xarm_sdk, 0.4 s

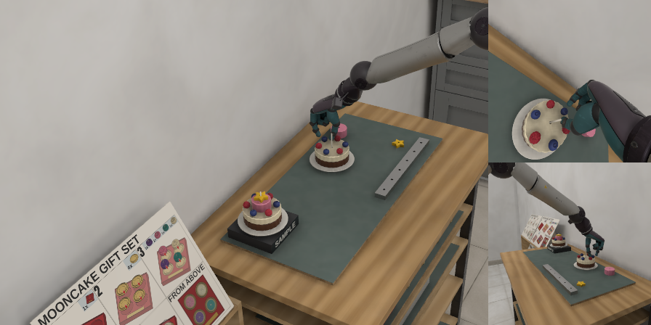R 764 69 79, 0 0 -100, 97 23 0, 14, tips 15 26 124, 15 67 126, 7 44 70, -10 41 62, -22 40 57. Camera -394 1334 1191, 63 -52 -57, -68 -73 -8
arm.set_servo_cartesian([763.6, 68.9, 78.7, -179.9, 0.1, 103.4])
arm.set_gripper_position(127)
arm.move_thumb(14.7, 26.2, 124.3)
arm.move_index(14.7, 67.5, 125.9)
arm.move_middle(6.7, 43.5, 70.2)
arm.move_ring(-9.6, 40.9, 62.4)
arm.move_little(-21.7, 39.8, 56.9)

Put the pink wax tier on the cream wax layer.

arm.set_servo_cartesian([784.3, 12.3, 90.8, -180.0, 0.0, 94.8])
arm.set_gripper_position(333)
arm.move_thumb(14.7, 10.5, 124.3)
arm.move_index(14.8, 83.1, 124.9)
arm.move_middle(6.2, 43.5, 73.3)
arm.move_ring(-9.5, 40.4, 65.4)
arm.move_little(-21.6, 39.8, 58.5)
